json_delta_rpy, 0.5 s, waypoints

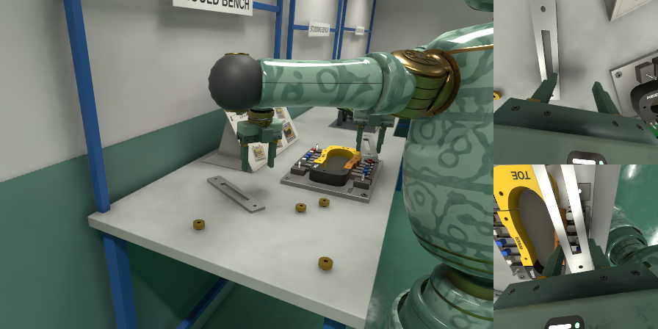R 366 38 98, 0 -1 -100, -62 -79 1, 46. L 391 391 80, 4 -1 -100, 3 -100 1, 67. Base. Camera -361 749 409, 85 -37 -37, -39 -92 3

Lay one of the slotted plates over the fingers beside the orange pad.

{"right": {"position": {"x": -46.9, "y": 40.5, "z": -17.7}, "rotation": {"roll": 0.1, "pitch": -0.1, "yaw": -11.9}, "grip": 0.33}, "left": {"position": {"x": 6.2, "y": 66.7, "z": -18.1}, "rotation": {"roll": 0.5, "pitch": 2.6, "yaw": 10.2}}, "base": {"forward": 0.0, "left": 0.1, "turn_left": 0.0}}
